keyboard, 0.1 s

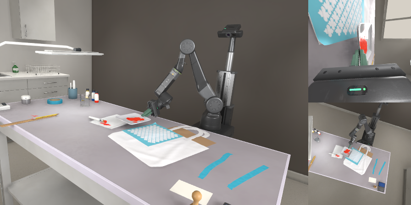R -40 397 1276, -65 41 -64, -29 -91 -29, 4. Camera 450, 2 23 97, 100 -7 0

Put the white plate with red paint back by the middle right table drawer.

> a9 r1 w9 q1 x4
